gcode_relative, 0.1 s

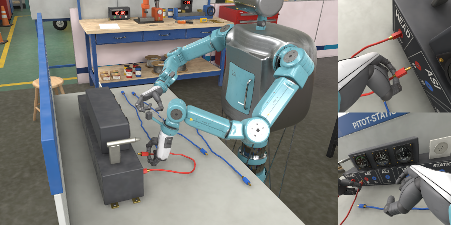R 537 -32 116, 15 80 -58, 98 -18 0, 25, tips 16 19 106, 17 75 108, 7 44 74. L 614 172 44, 38 -65 -66, -1 -71 70, 0, tips 18 -36 106, 20 -53 108, 6 -45 62. Base. Camera 905 1116 710, -33 -84 -44, -93 36 2

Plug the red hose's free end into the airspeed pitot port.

T1 G91 G1 X0.0 Y0.0 Z0.0 A0.0 B0.0 C0.0 S24.9
T2 G91 G1 X3.3 Y0.0 Z-0.3 A0.0 B0.0 C0.0 S0.4
